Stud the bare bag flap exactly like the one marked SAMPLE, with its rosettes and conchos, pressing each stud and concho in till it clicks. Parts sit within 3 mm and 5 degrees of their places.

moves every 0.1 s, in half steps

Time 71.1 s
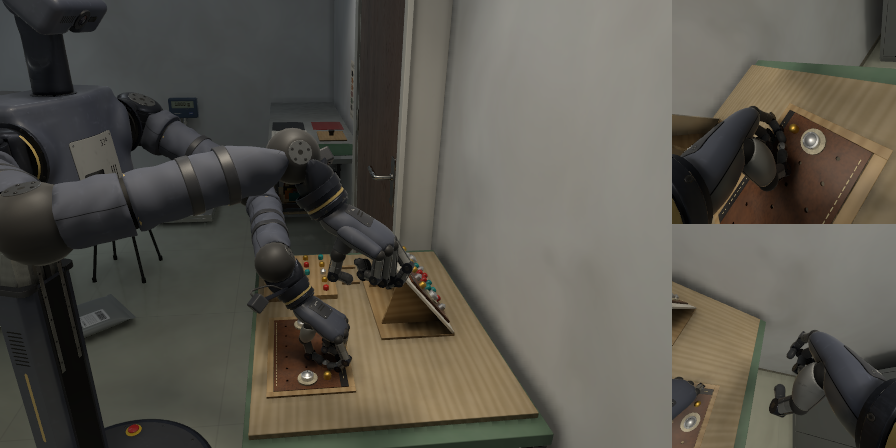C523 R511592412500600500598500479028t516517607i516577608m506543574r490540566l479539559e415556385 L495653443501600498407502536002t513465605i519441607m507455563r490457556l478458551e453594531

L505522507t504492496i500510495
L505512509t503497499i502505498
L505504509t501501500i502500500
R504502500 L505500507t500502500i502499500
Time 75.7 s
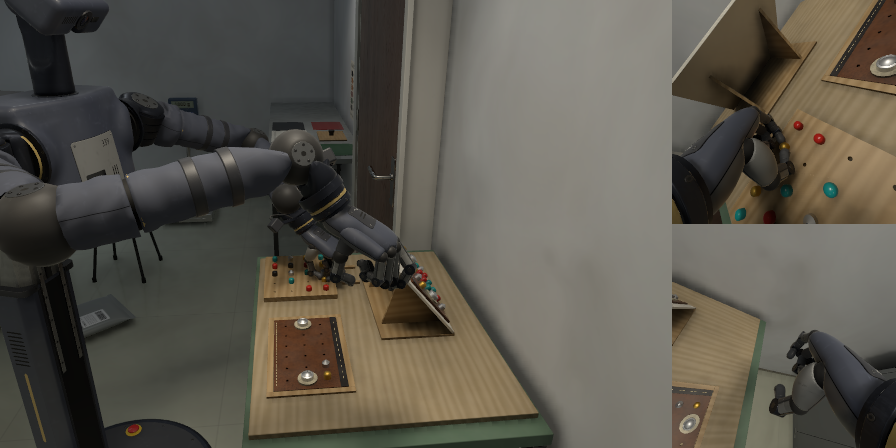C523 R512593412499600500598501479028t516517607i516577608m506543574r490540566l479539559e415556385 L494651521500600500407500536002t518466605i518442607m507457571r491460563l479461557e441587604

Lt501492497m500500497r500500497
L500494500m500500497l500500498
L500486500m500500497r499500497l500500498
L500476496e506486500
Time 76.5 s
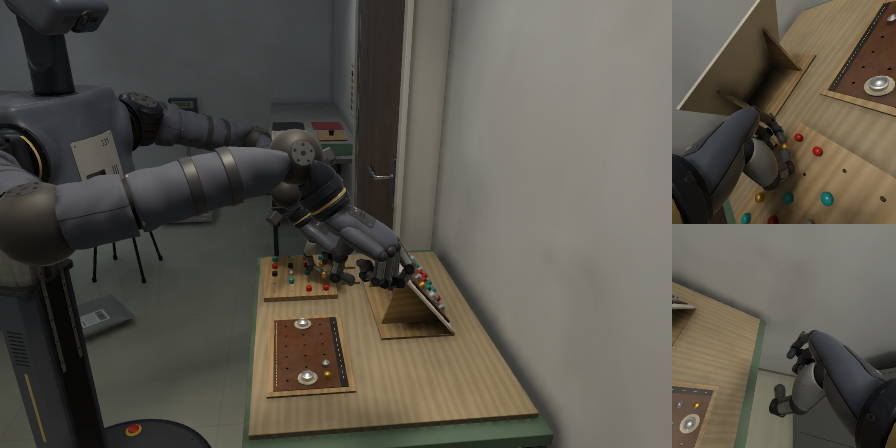C523 R512593412500600500598500479028t516517607i516577608m506543574r490540566l479539559e415556385 L494644516500600500407500536002t518466606i520442608m507457565r490459557l479460552e444585601

L503496427e535514440
L502502414e537518427
L501502404m500499499r500499499l500499499e535518417
L501502399e531518412
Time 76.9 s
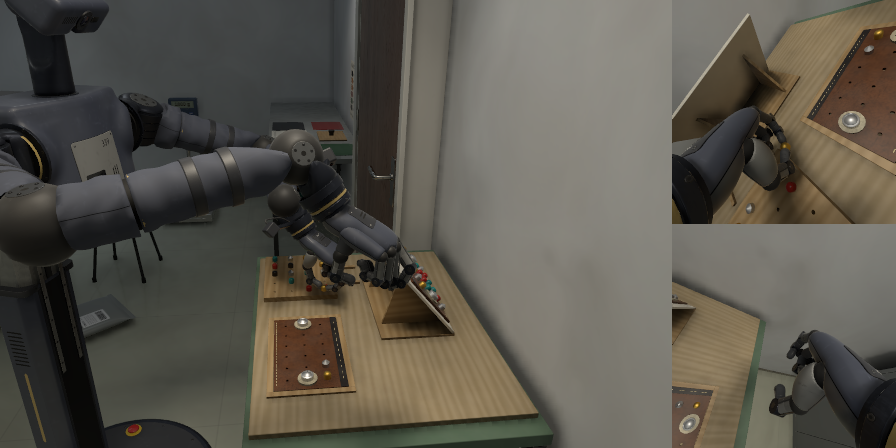C523 R512593412499600500598500479028t516517607i516577608m506543574r490540566l479539559e415556385 L494644498499600500407499536002t518466606i520442608m507455563r490458557l478459551e452589585

L502502401e528512409
L502502401
L502502401
L502502401
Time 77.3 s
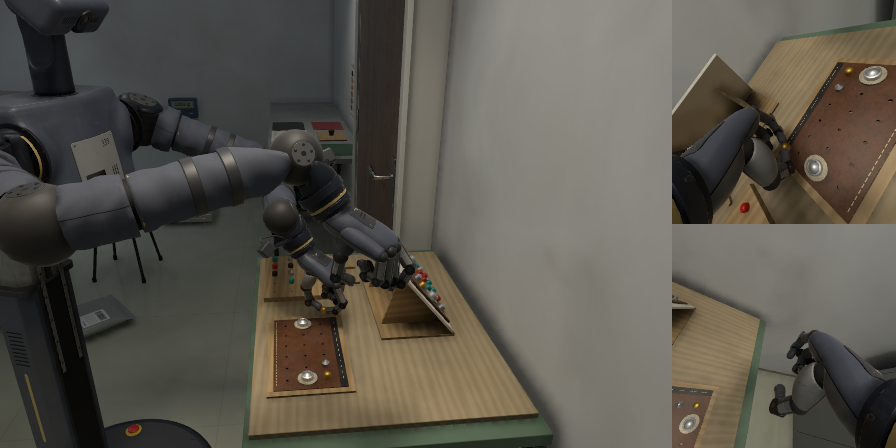C523 R512593412499600500598500479028t516517607i516577608m506543574r490540566l479539559e415556385 L494645478499600500407499536003t518466606i520442608m507455562r490458556l478458551e457591565

L501502404
L501502415
L502502429e499496428
L500504449e498494448
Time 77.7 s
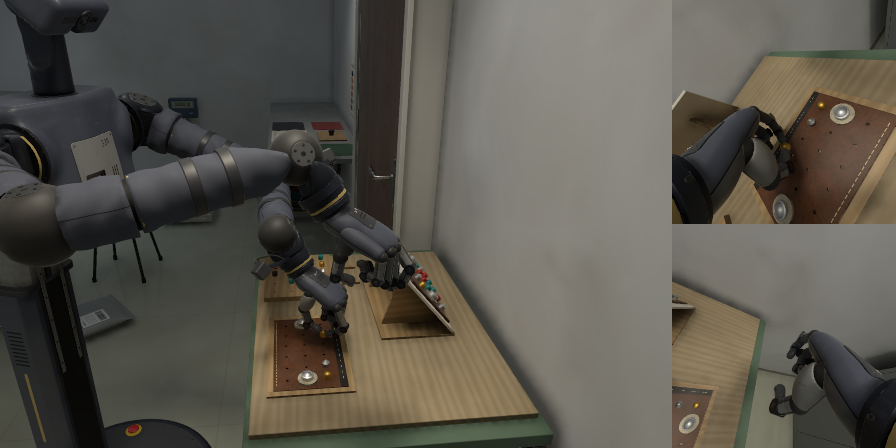C523 R512593412499600500598500479028t516517607i516577608m506543574r490540566l479539559e415556385 L495646457499600501407499536003t518466606i520442608m507455562r490458556l478458551e457592546

L500506466
L499508481
L499508492
L500508496
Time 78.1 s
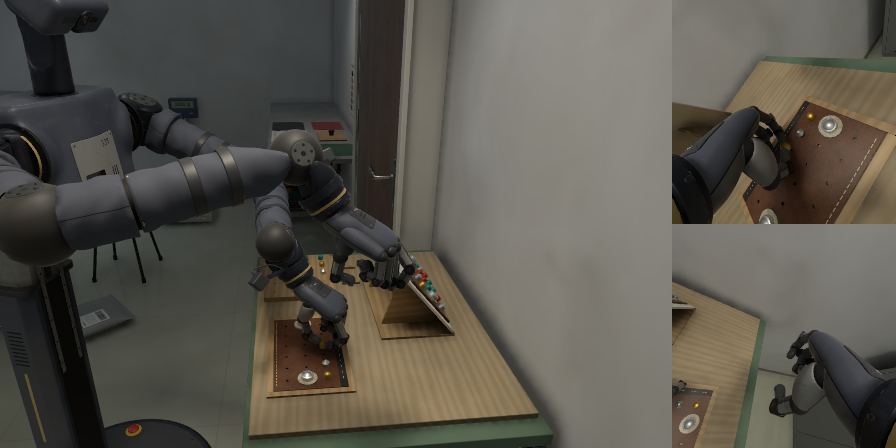C523 R512593412500600500598500479028t516517607i516577608m506543574r490540566l479539559e415556385 L495647452500600500407499536003t518466606i520442608m507455562r490458556l478458551e456592540

L500510500
L500508500
L501504502
hold
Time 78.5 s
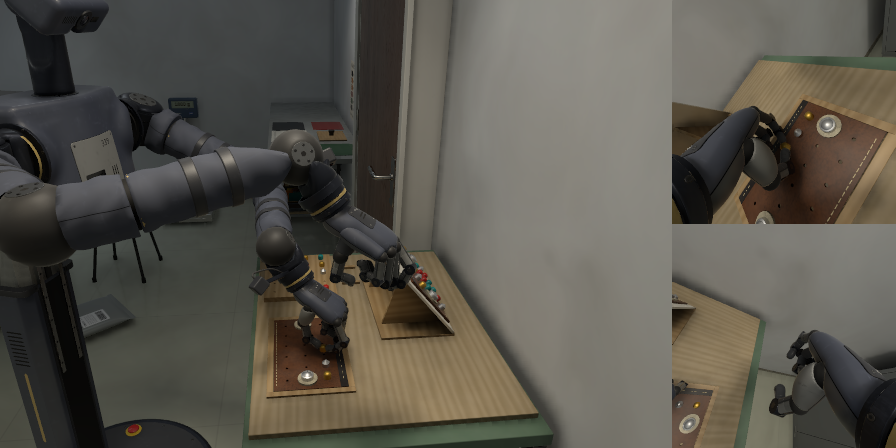C523 R512593412499600500598501479028t516517607i516577608m506543574r490540566l479539559e415556385 L495649452500600500407500536003t518466606i520442608m507455562r490458556l478458551e455593540

hold
Lt502492496i501509494r500499500
hold
L498502501
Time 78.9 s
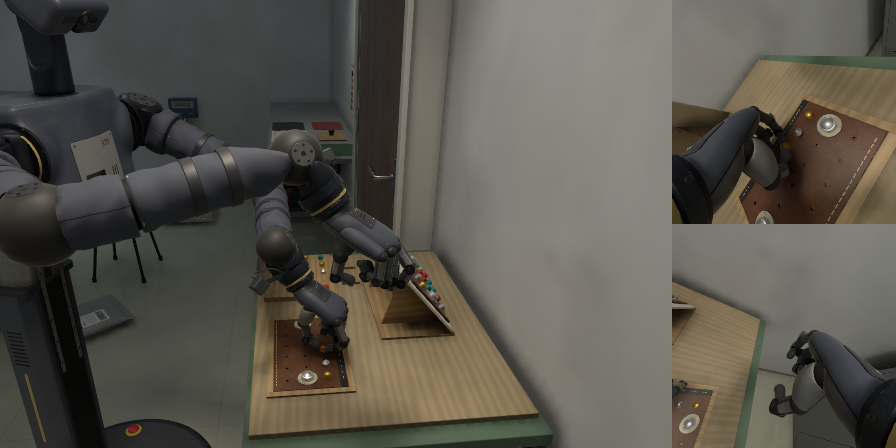C523 R512593412499600500598501479028t516517607i516577608m506543574r490540566l479539559e415556385 L495649452500600500407500536003t519466606i519442608m507455562r490457556l478458551e455593540

L500508504
L503512508
L502512506
L501512502
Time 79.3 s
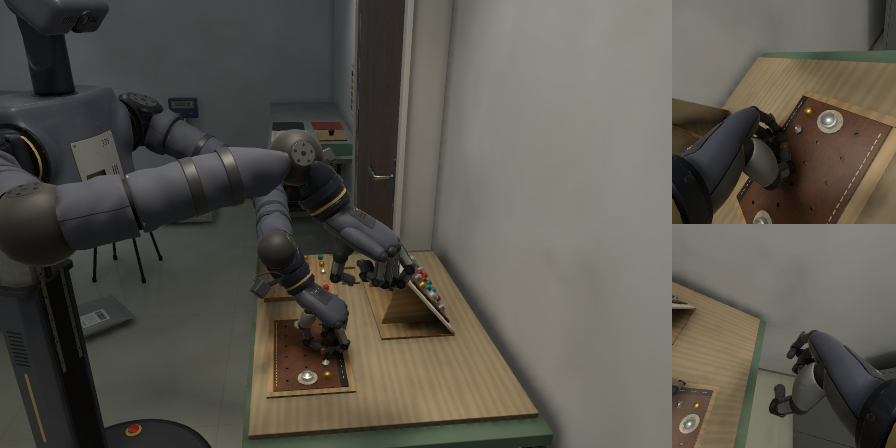C523 R512593412499600500598500479028t516517607i516577608m506543574r490540566l479539559e415556385 L495651453500600500407500536003t519466606i519442608m507455562r490457556l478458551e455594541

L500508500
L498504501
hold
hold
hold
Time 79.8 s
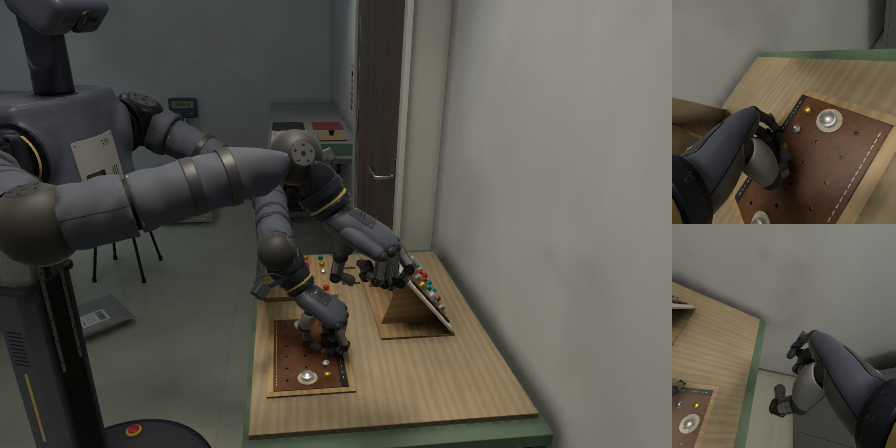C523 R512593412500600500598500479028t516517607i516577608m506543574r490540566l479539559e415556385 L495652453500600500407500536003t519466606i519442608m507455562r490457556l478458551e455595541

L500514500t501489495i501511493
L500524500i501512493
R500500500 L499526503
hold
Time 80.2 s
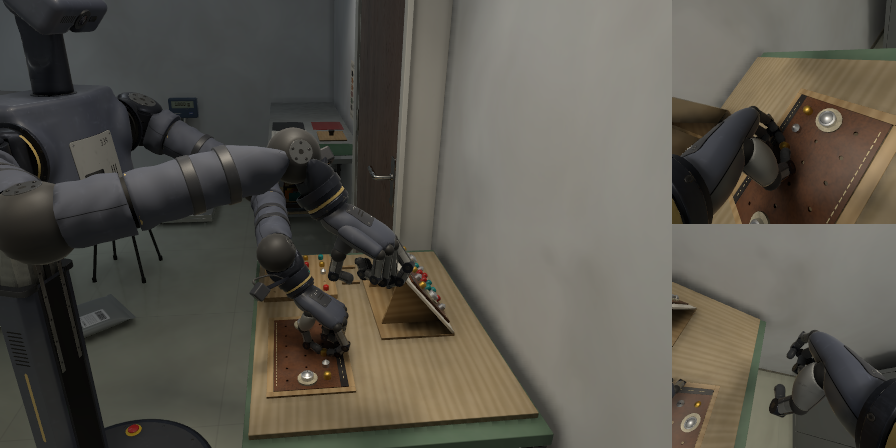C523 R512592413500600500598500480028t516517607i516577608m506543574r490540566l479539559e415556385 L495653453501600499407501536003t519466605i518442607m507455562r490457556l478458551e454595540

L500524500t500489495
hold
hold
L500512500t500494498i501507498
L500504500t500500501i500501500
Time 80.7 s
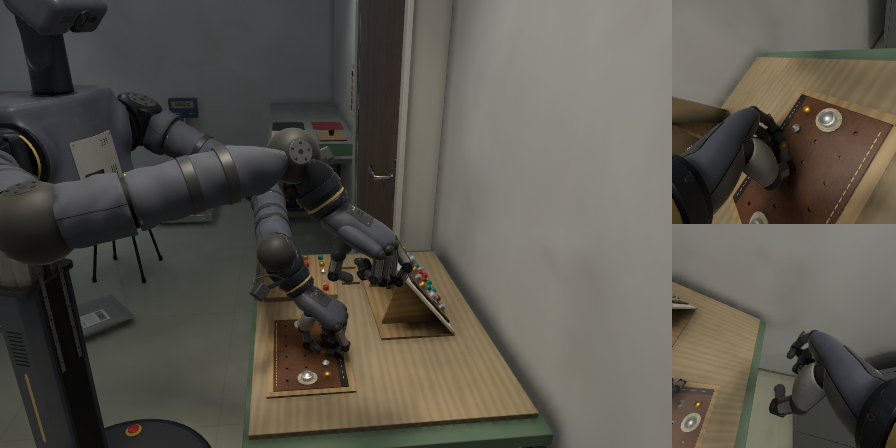C523 R512592412500600500598500479028t516517607i516577608m506543574r490540566l479539559e415556385 L495653453500600500407500536003t519466605i518442607m507455562r490457556l478458551e454595540

L500500500t500502500i500499500
L500496500t500503500i500497500
L500490500t500505501i499496499
L499480503t500503500i500497500
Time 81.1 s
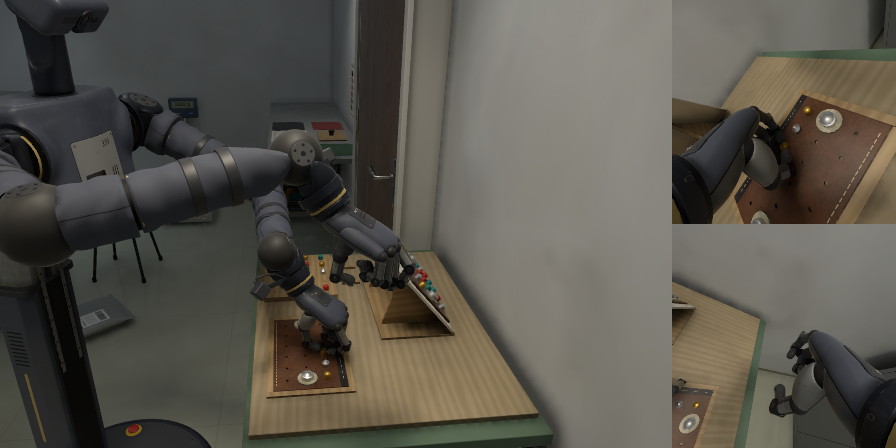C523 R512593412499600500598501479028t516517607i516577608m506543574r490540566l479539559e415556385 L495652452500600500407500536008t519469606i518439607m507455562r490457556l478458551e455595541

L500474506i500497500m500501505r500500503l500501501e509484507
L500472513t499500500m500501506r500500504l501502505e510482516
L498476529i500498501m500500506r500501503l500502504
L498482546m499500506r500502506l500500504
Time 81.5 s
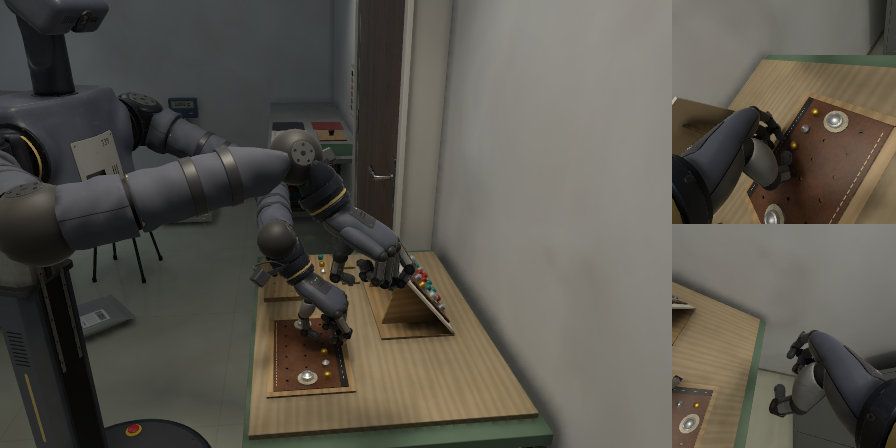C523 R512593412499600500598500479028t516517607i516577608m506543574r490540566l479539559e415556385 L495646456500600500407500536010t518471606i518436607m507456568r490457560l478460554e456592545

L496490565i499499500m499500505l500501504
L496496582m500501504r500500503l501501504
L495498598m500500502r500500502e497496595
L494500605e491490603
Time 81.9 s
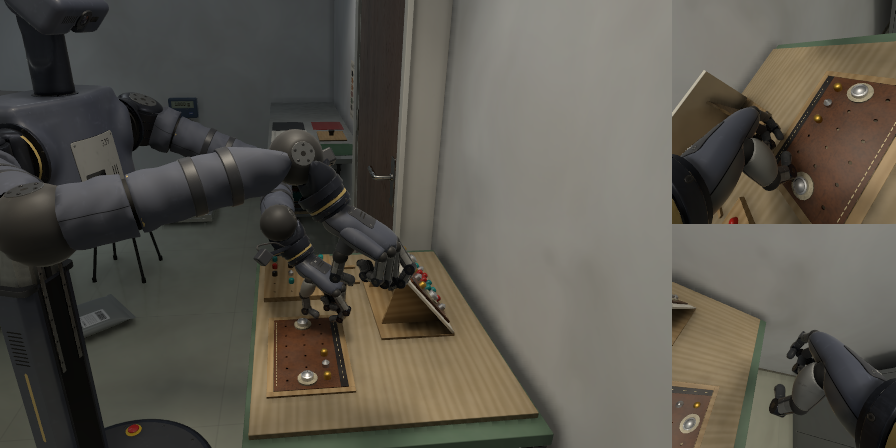C523 R512593412499600500598501480028t516517607i516577608m506543574r490540566l479539559e415556385 L494645473500600500407500536010t518471606i517435608m506457573r490459565l479461559e457592562

L495500608m500500501e483490604
L495500608r500501501e475490601
L495500608e470484598
L495500608e463482597
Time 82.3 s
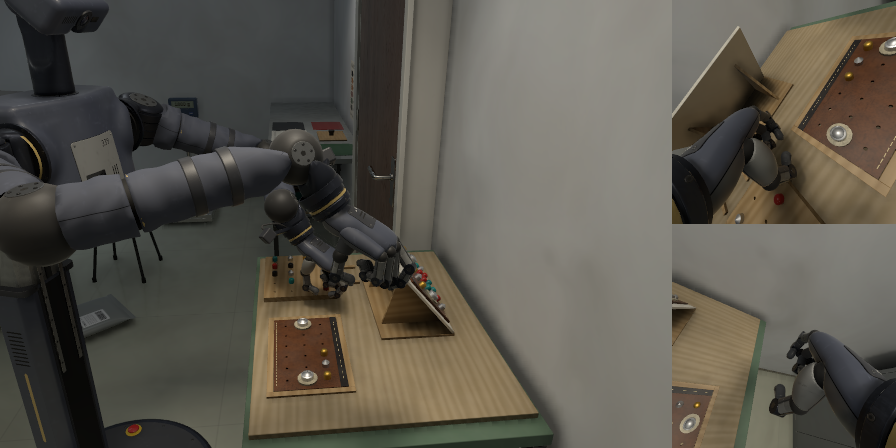C523 R512593412499600500598501480028t516517607i516577608m506543574r490540566l479539559e415556385 L493645497500600500407500536010t518471606i517435608m506457574r490460566l479461559e452589585

L493500609e458476594
L493500609
L495500608
L494500606500498500500
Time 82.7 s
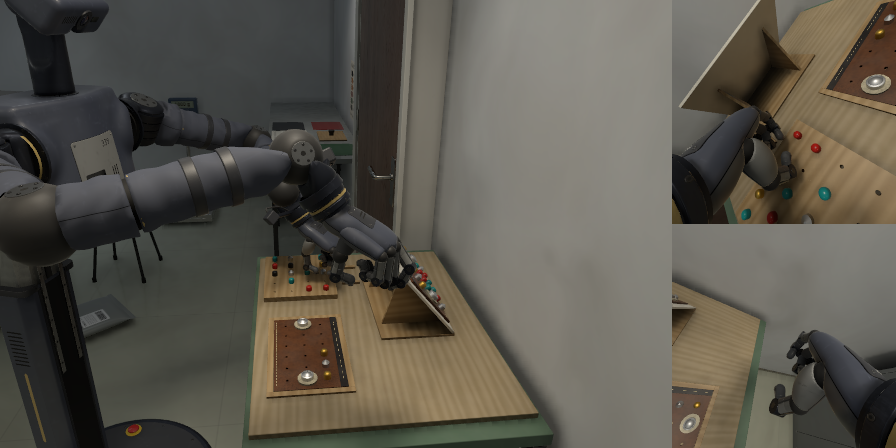C523 R512593412499600500598501480028t516517607i516577608m506543574r490540566l479539559e415556385 L492645521500600500407500536010t518471606i517435608m506457574r490460566l479461559e441584605

L494500594
L497500578
L499502556
L499506539
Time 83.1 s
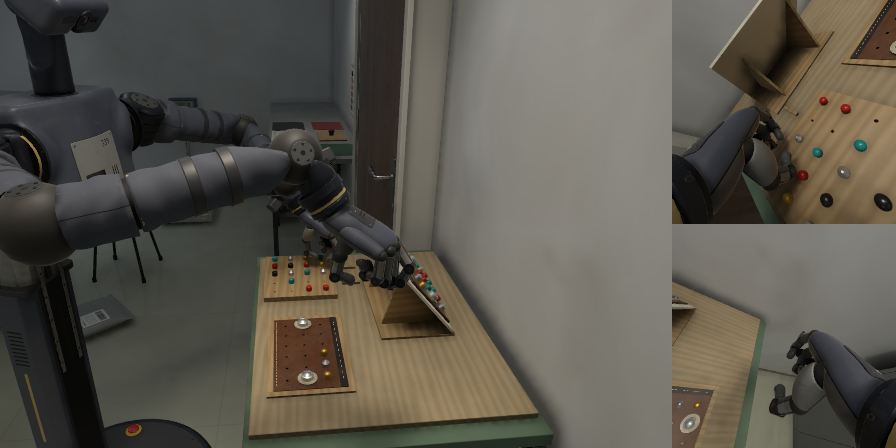C523 R512593412499600500598500480028t516517607i516577608m506543574r490540566l479539559e415556385 L492645538500600500406500535010t518471606i517435608m506457574r490460566l479461559e431579617

L499508522
L500508511
L500508504
L501508502
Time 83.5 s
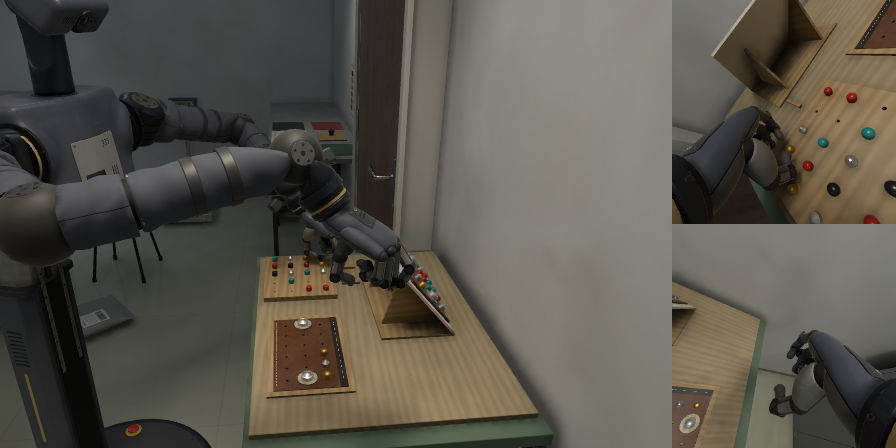C523 R512593412499600500598501479028t516517607i516577608m506543574r490540566l479539559e415556385 L492646541500600500406500535010t518471606i517435608m506457574r490460566l479461559e429579618

L500506500
L499504498
hold
hold
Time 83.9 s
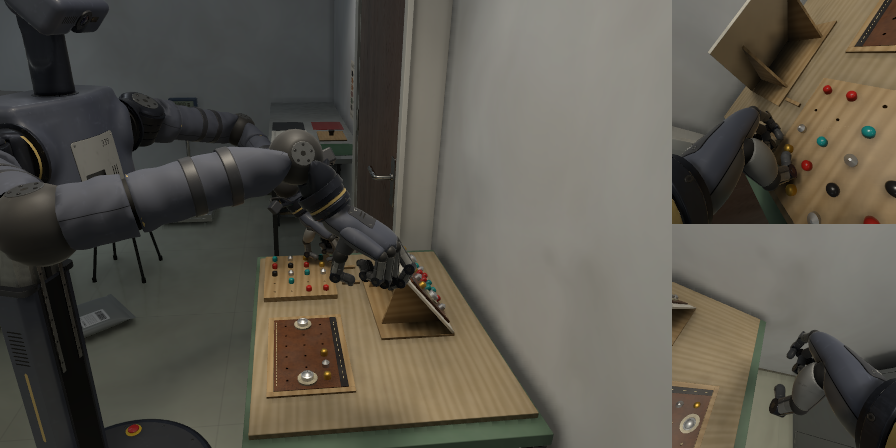C523 R512593412499600500598500479028t516517607i516577608m506543574r490540566l479539559e415556385 L492648541500600500406500535010t518471606i517435608m506457574r490460566l479461559e429579618

hold
L500510500
L500518500t499496500i500504500
L500518500i501505500
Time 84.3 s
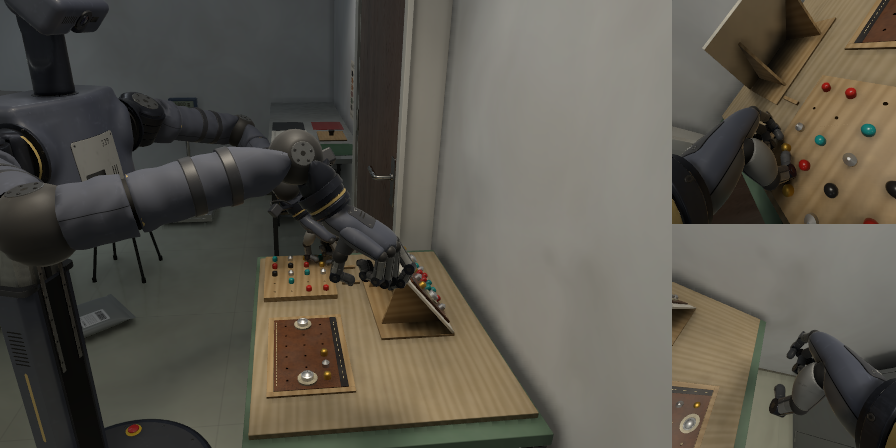C523 R512593412499600500598500479028t516517607i516577608m506543574r490540566l479539559e415556385 L492650541500600500406500535007t517469606i518436608m506457574r490460566l479461559e429580618

L500512500t500496500i501505500
Li500505500
Lt500501500i500505500
Lt500503500i500501500
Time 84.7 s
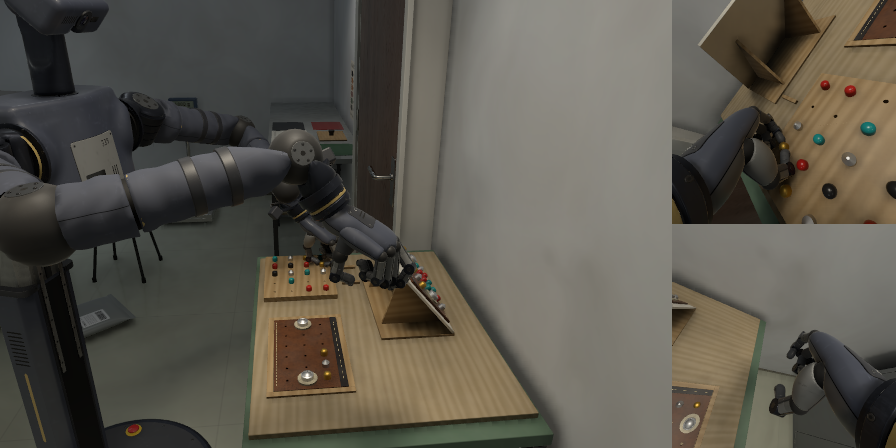C523 R512593412500600500598500479028t516517607i516577608m506543574r490540566l479539559e415556385 L492651541500600500406500535004t517468606i518441608m506457574r490460566l479461559e430581617

Lt500498499i500503498m500500499r500500499
Lt501493497i501505496m500500497r500500497l500500498
Lt501491496i502507495l501500497
Lt501493497m500500497r500500497
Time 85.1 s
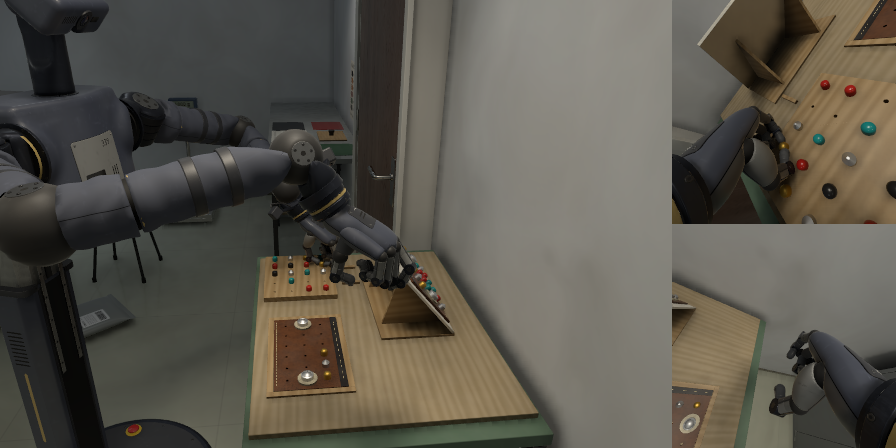C523 R512593412499600500598501479028t516517607i516577608m506543574r490540566l479539559e415556385 L492651541500600500406500535002t518466605i519442607m506457571r490460563l479461557e430581617

L500498500t501492497i502509496m500500497r500500497l501499497
L500492500m500500497r500500497
L500486500m500500497r500500497l500500498e503488501
L500478496m500500497r500500497l500500498
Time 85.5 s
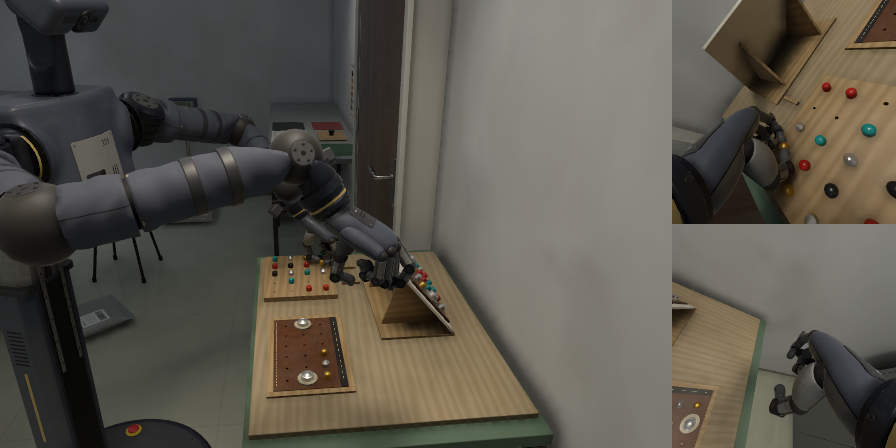C523 R512593412499600500598500479028t516517607i516577608m506543574r490540566l479539559e415556385 L492649541500600500406500535002t518466606i520442608m506457568r490460560l479460554e430580618

L500472487
L501474474m500500497r500499498l500499498
L502484459
L502492442
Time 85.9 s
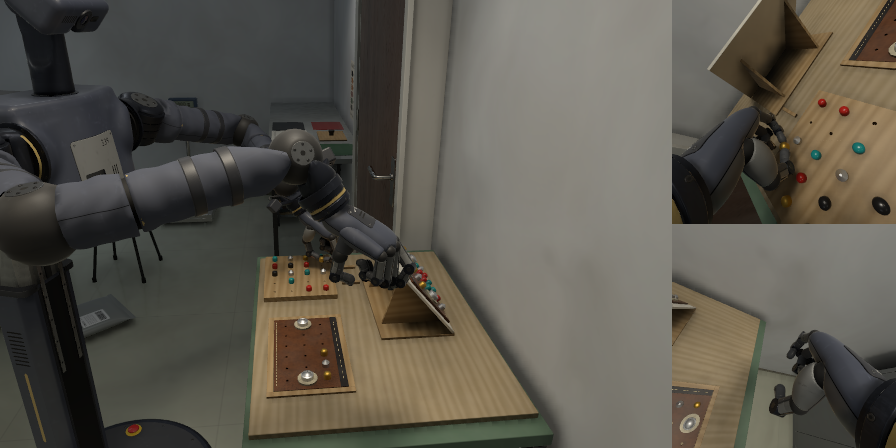C523 R512593412500600500598500479028t516517607i516577608m506543574r490540566l479539559e415556385 L492644534500600500406500535002t518466606i520442608m506456564r491459558l479460552e433579615

L503496427m500499498r499499499l500499499
L504500413
L503502405e555522429
L504502401m500499500r500499499
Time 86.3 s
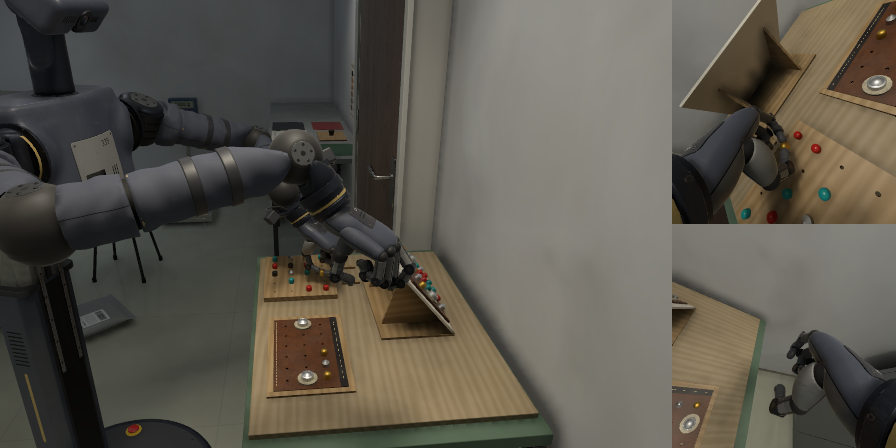C523 R512593412499600500598500479028t516517607i516577608m506543574r490540566l479539559e415556385 L493645515500600500406500535002t518466606i520442608m506455563r490459557l478459551e443585602

L504502401
L502502401
L502502401
L502502401e533512409
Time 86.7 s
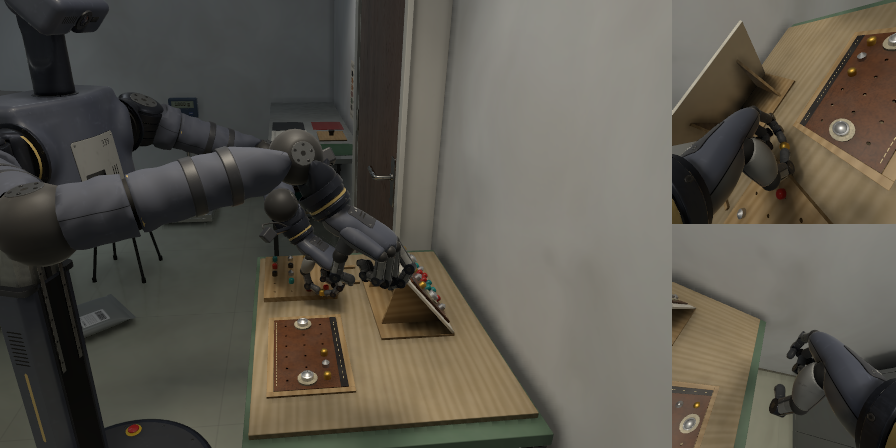C523 R512593412499600500598500479028t516517607i516577608m506543574r490540566l479539559e415556385 L493645493500600500406500535003t518466606i520442608m506455563r490458556l478459551e452590584

L505502402
L505502402
L503502403
L502500414
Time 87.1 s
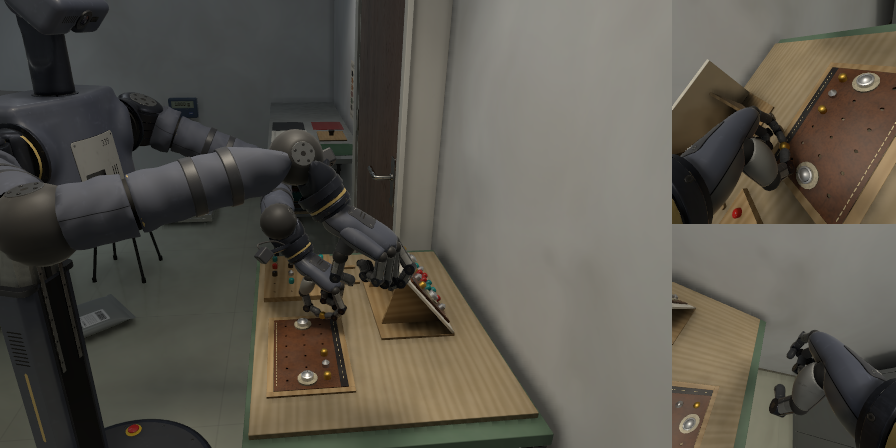C523 R512593412499600500598500479028t516517607i516577608m506543574r490540566l479539559e415556385 L494646472500600500406499535003t518466606i520442608m506455563r490458556l478459551e456593563

L502500429e506498430
L502504448
L500508466
L500508483
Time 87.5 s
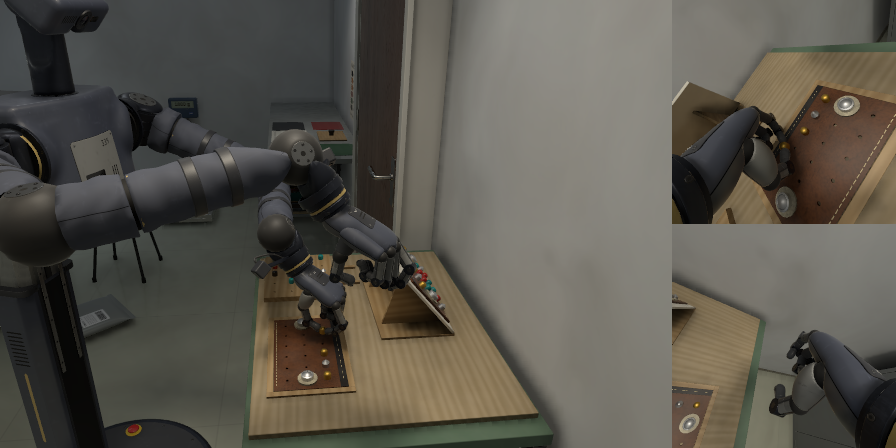C523 R512593412499600500598500479028t516517607i516577608m506543574r490540566l479539559e415556385 L494647462500600500406500535003t518466606i520442608m506455563r490458556l478459551e457593551

L501508491
L501510497
L500510500
L498506501
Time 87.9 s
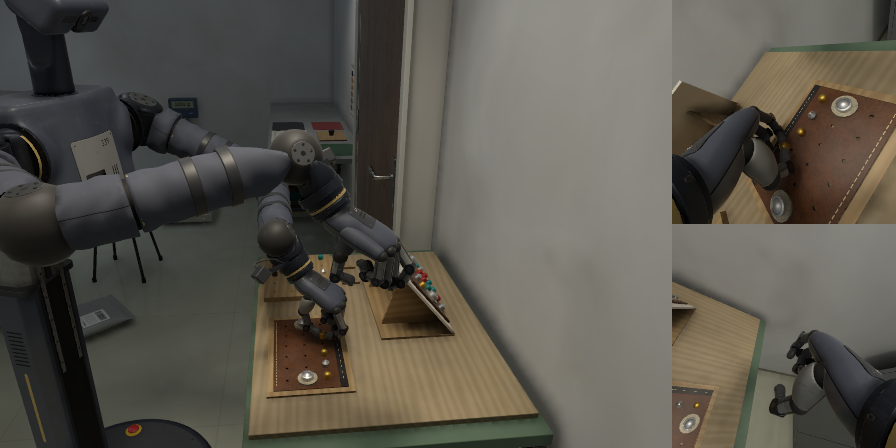C523 R512593412499600500598500479028t516517607i516577608m506543574r490540566l479539559e415556385 L494649461500600500406500535003t518466606i520442608m506455563r490458556l478459551e456594550

L498504501
hold
hold
hold
L500506500
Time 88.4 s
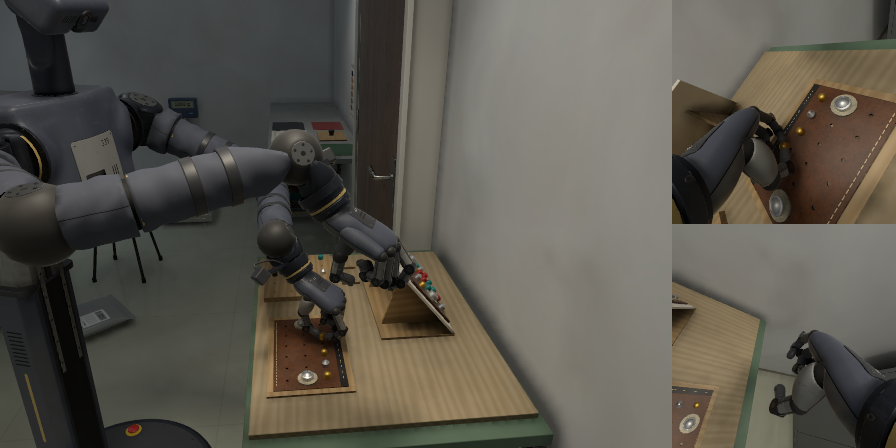C523 R512593412499600500598501479028t516517607i516577608m506543574r490540566l479539559e415556385 L494649461500600500406500535003t518466606i520442608m506455563r490458556l478459551e456594550

L498514501
L498514501
L500510500
L500508500
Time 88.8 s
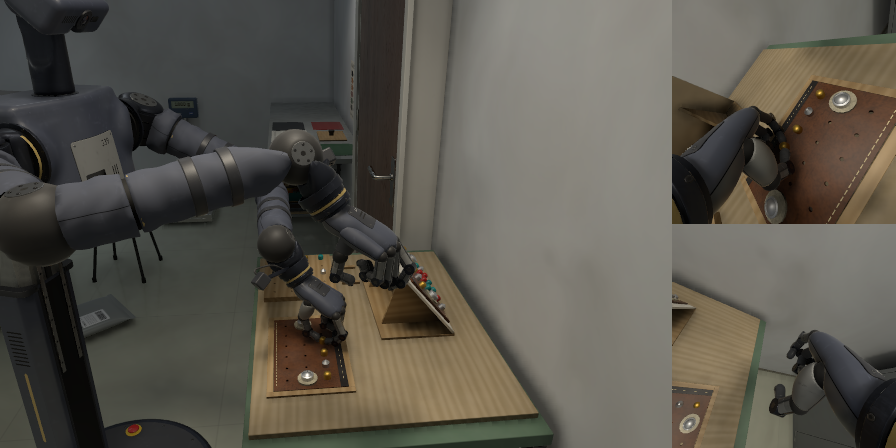C523 R512593412499600500598500479028t516517607i516577608m506543574r490540566l479539559e415556385 L494652461500600500406500535003t518466606i520442608m506455563r490458556l478459551e455595549

L498506501
Lt502492497r500499499
hold
hold
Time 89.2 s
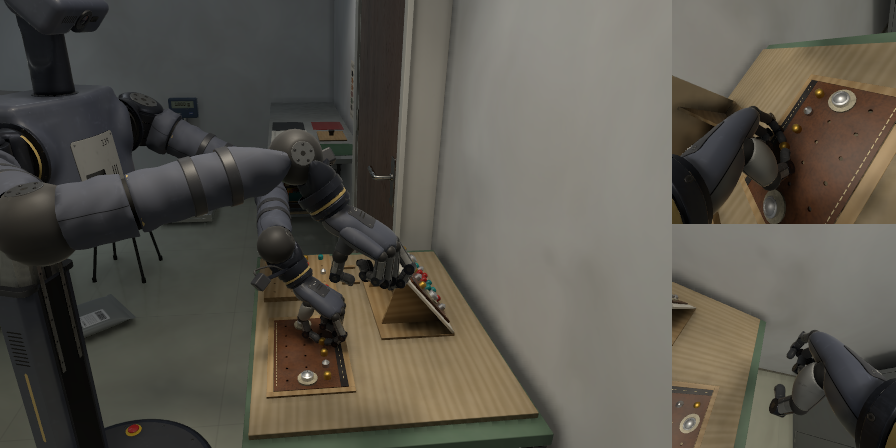C523 R512593412500600500598500479028t516517607i516577608m506543574r490540566l479539559e415556385 L494652461500600500406500535003t518466606i520442608m506455563r490457556l478459551e455596549

L500514500t502490495i501511493
L500524500t502489495i501512493
L499524503t502488495i501513494
Li501513494
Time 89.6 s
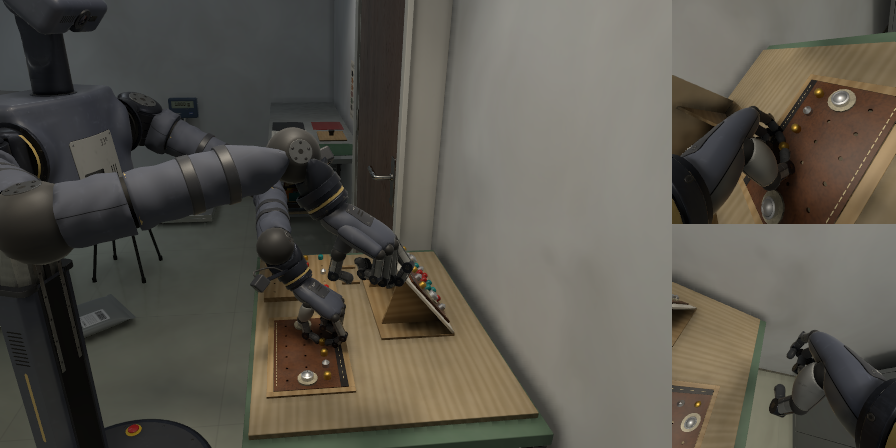C523 R512592413500600500598500480028t516517607i516577608m506543574r490540566l479539559e415556385 L494653461501600499406501535003t518466605i519442607m506455563r490457556l478459551e455596549

L501524502
Lt501488494
hold
hold
L499512503t501490496i502510496
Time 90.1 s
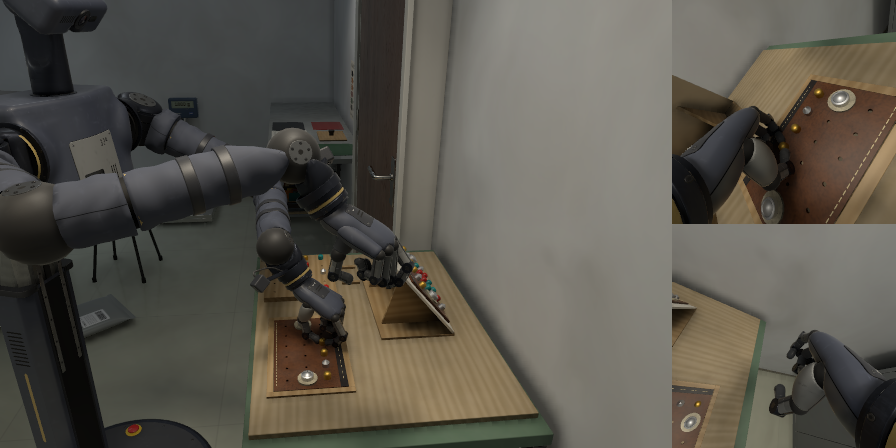C523 R512592412500600500598500479028t516517607i516577608m506543574r490540566l479539559e415556385 L494653461501600499406501535003t518466605i519442607m506455563r490457556l478459551e455596549

L499502503t500497499i500504499
L501500502t500501500i500499500
L501496502t500503500i500498500
L501488502t500504500i500496500e506488500
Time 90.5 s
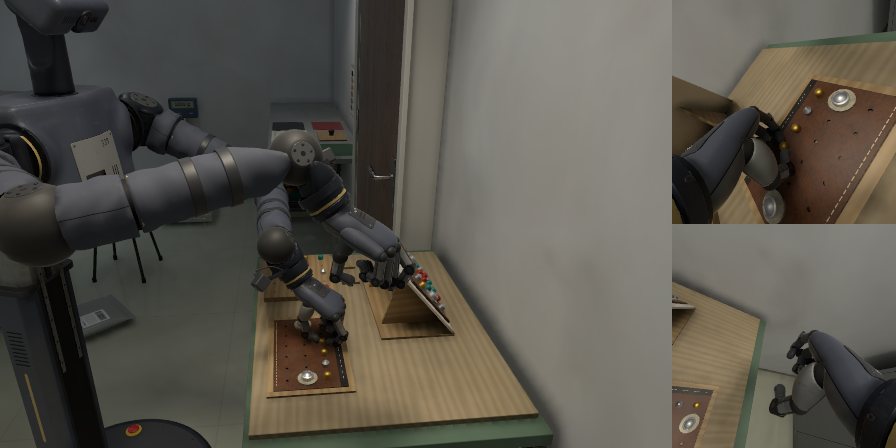C523 R512593412499600500598500479028t516517607i516577608m506543574r490540566l479539559e415556385 L494652461500600500406500535006t518468606i519440607m506455563r490457556l478459551e455596549

L501480502
L500476504i499497500m500501502r500501502l500501501
L500472511i499497500m500501505r500502504l500501503
L499476526m500500506
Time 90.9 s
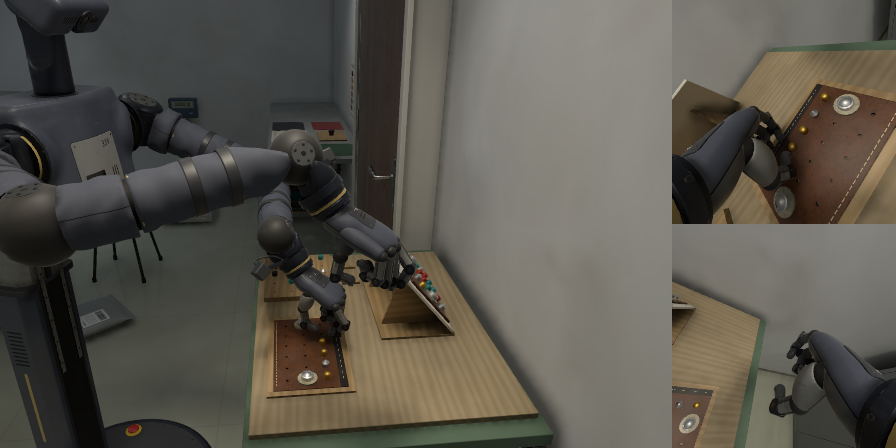C523 R512593412499600500598501479028t516517607i516577608m506543574r490540566l479539559e415556385 L494648462500600500406500535009t518470606i518437607m506456565r490458558l478459552e456593551

L498482541m500500506r500501506l501501506
L499488560t500501501m500500505l500500504
L498494575m500501505r500500504l500500503e497492573
L496498589m500500502l500500502e491490584
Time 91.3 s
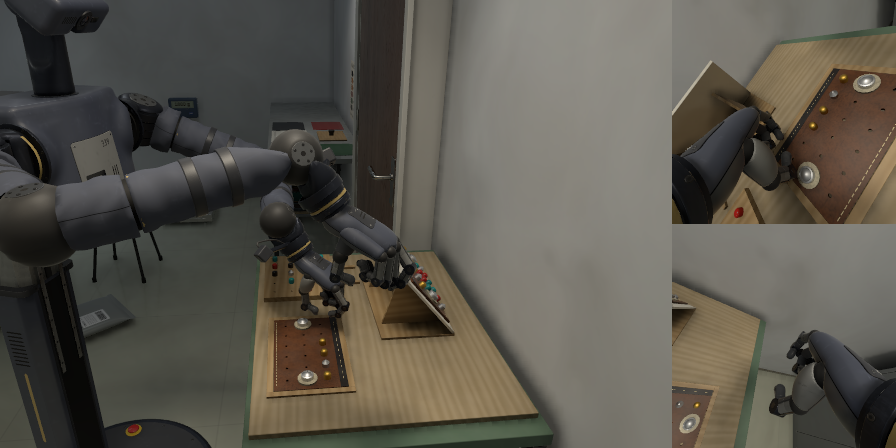C523 R512593412499600500598501480028t516517607i516577608m506543574r490540566l479539559e415556385 L494645477500600500406500535011t518471606i518435607m506456573r490459564l478460558e456592564

L497500595m500500502r500500502e484490591
L498500599e479488593
L496500599
L498498599l501501501
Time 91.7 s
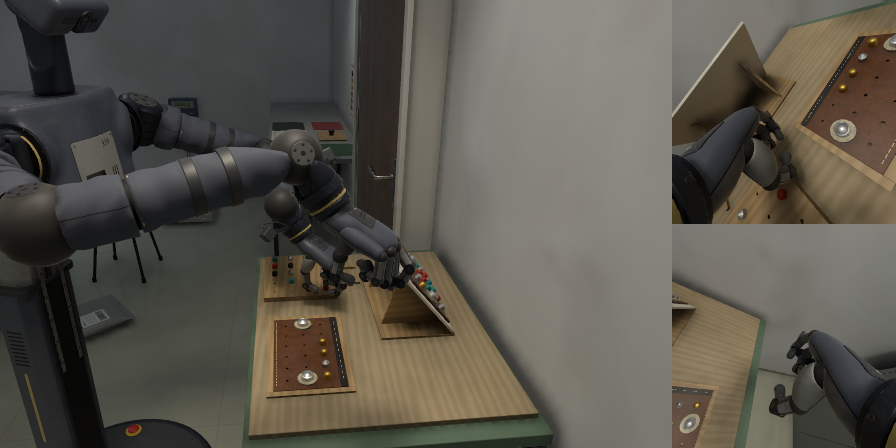C523 R512593412499600500598501480028t516517607i516577608m506543574r490540566l479539559e415556385 L493645499500600500406500535011t518471607i518435607m506456574r490459565l478460559e452590584

L498500599
L496500599
L497498597e456472578
L498498586e460470566
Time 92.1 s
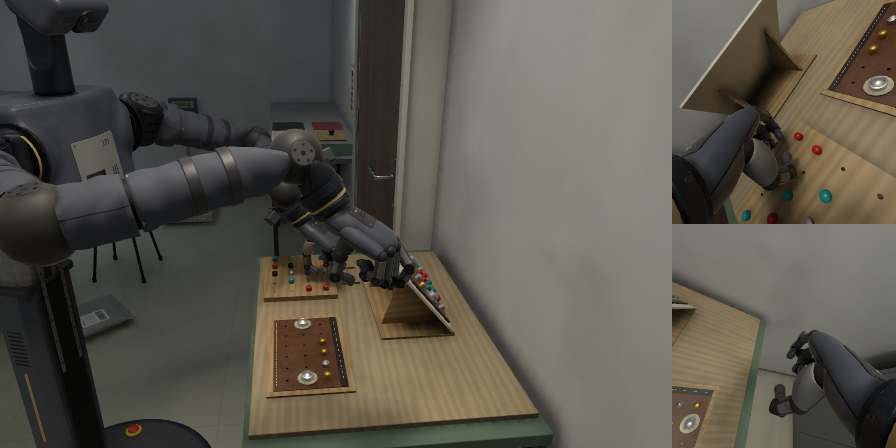C523 R512593412499600500598501480028t516517607i516577608m506543574r490540566l479539559e415556385 L493644520500600500406500535011t518471607i518435607m506456574r490459566l479461560e443585602

L499500573
L498504554
L500506534
L499508520
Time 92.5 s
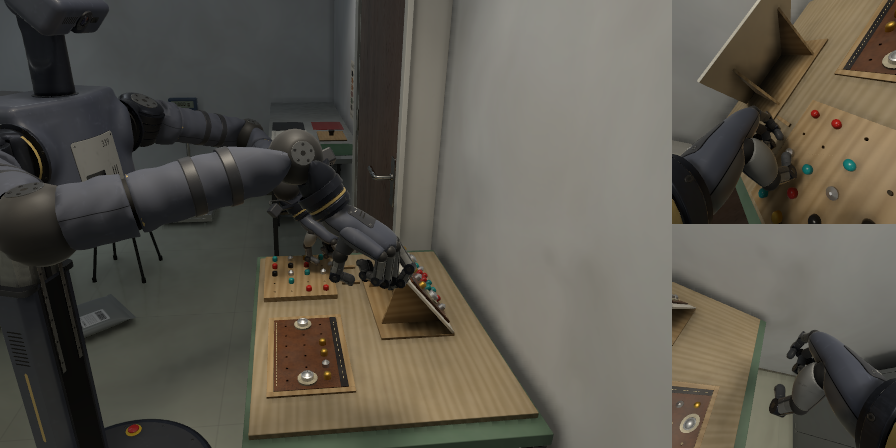C523 R512593412499600500598501479028t516517607i516577608m506543574r490540566l479539559e415556385 L493645530500600500406500535011t518471607i518435607m506456574r490459566l479461560e437582611

L499508509
L500508504
L501508502
L500506500
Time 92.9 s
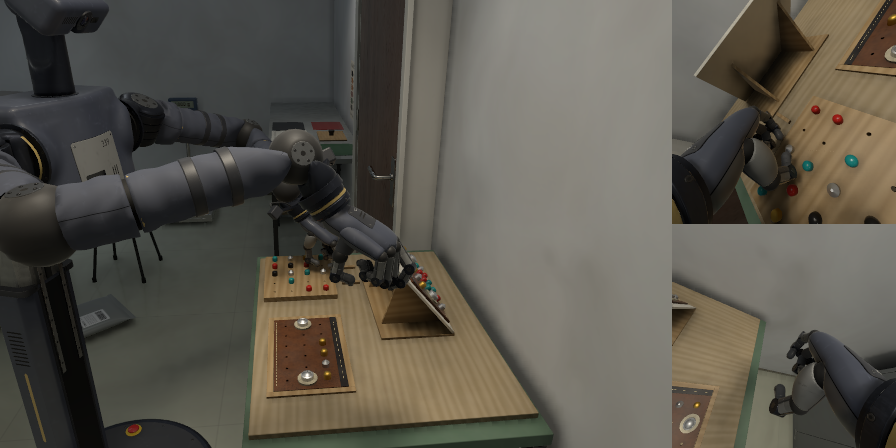C523 R512593412499600500598500479028t516517607i516577608m506543574r490540566l479539559e415556385 L493647531500600500406500535011t518471607i518435607m506456574r490459566l479461560e436582612

L500504500
L500502500
hold
hold
L500510500
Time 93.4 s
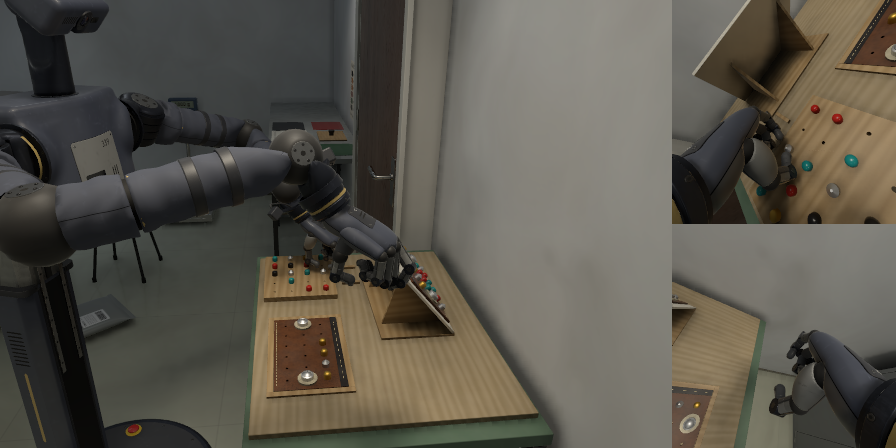C523 R512593412499600500598500479028t516517607i516577608m506543574r490540566l479539559e415556385 L493647531500600500406500535011t518471607i518435607m506456574r490459566l479461560e436582612

L499518503t499495500i500504501
L499518503
L500512500i501505500
Li501506500
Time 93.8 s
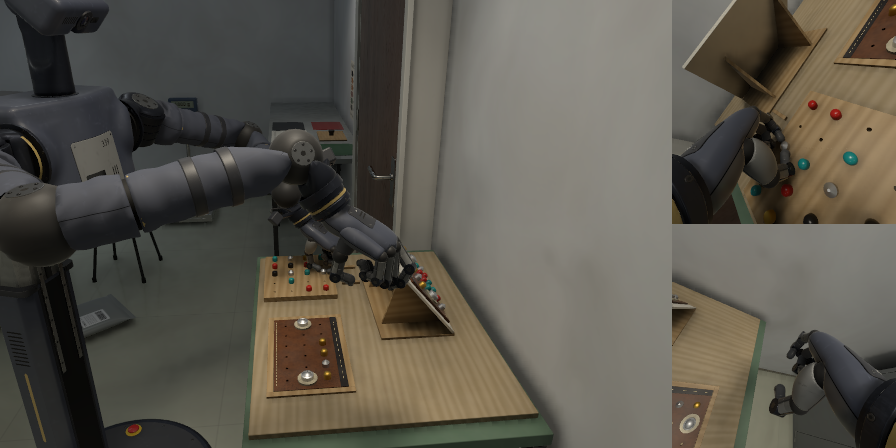C523 R512593412499600500598500479028t516517607i516577608m506543574r490540566l479539559e415556385 L493651531500600500406500535005t517467607i518439608m506456574r490459566l479461560e435584611

Li501506500
Lt501502499i500501499
Lt501497497i500503497m500500498r500500499l500499498
Lt501493496i501506496m500500497r500500497l500500497
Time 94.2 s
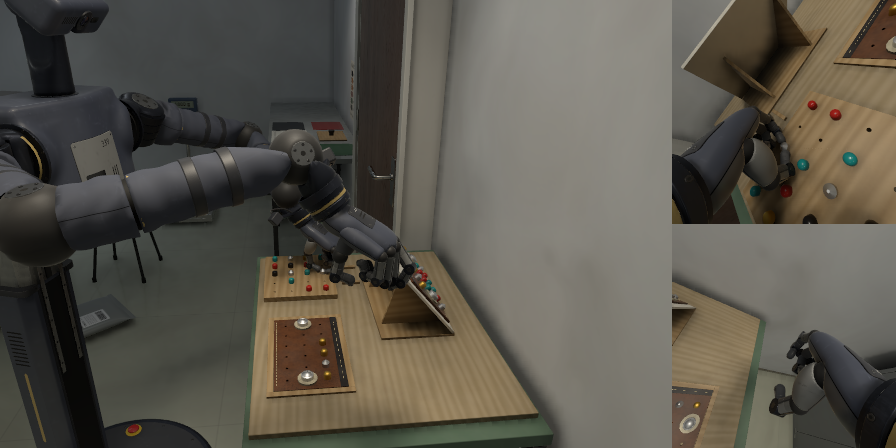C523 R512593412499600500598500479028t516517607i516577608m506543574r490540566l479539559e415556385 L493651531500600500406500535004t517468606i518442608m506456574r490459565l479461559e436584611

Lt501491496i501507496m500500497
Lt501492497i502509496m500500497r500500497l501500497
L500498500t501492497m500500497r500500497
L500492500m500500497l501499498
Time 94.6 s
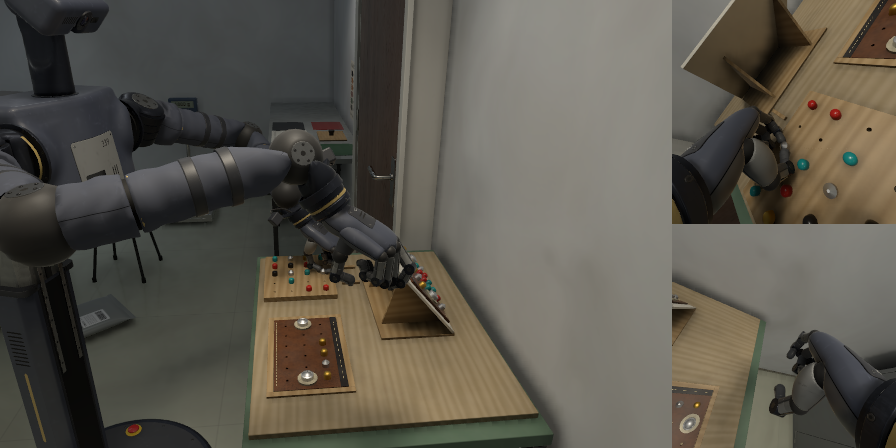C523 R512593412499600500598500479028t516517607i516577608m506543574r490540566l479539559e415556385 L493651531500600500406500535002t518466606i519442608m507456570r490460562l479461556e435584611

L499486498m500500497r500500497l500500498
L500478494
L500472487500498500500i501509495m500500497r500499497l500500498
L499476473500496500500
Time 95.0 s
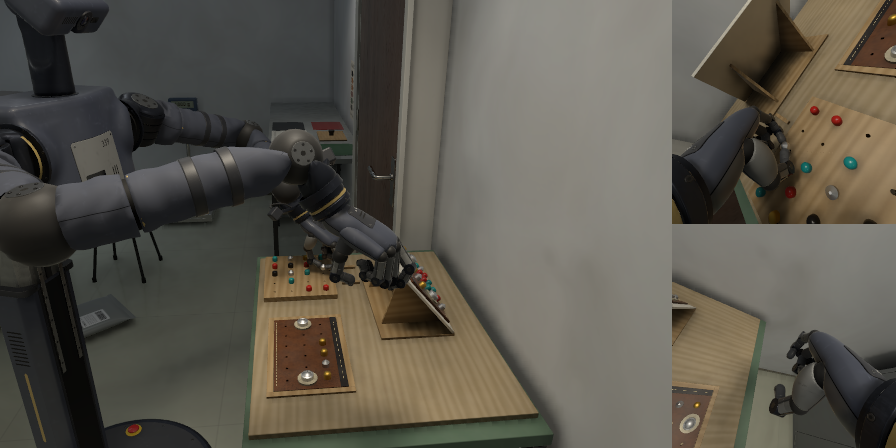C523 R512593412499600500598500479028t516517607i516577608m506543574r490540566l479539559e415556385 L493646530500600500406500534002t518466606i519442608m507456566r490459558l479461553e436583611

L499482458500492500500m500500497l500499498
L503490437500492500500m500499498r499499499e540512451
L503498420501492502500e547518436
L502502408502490499500e548526421
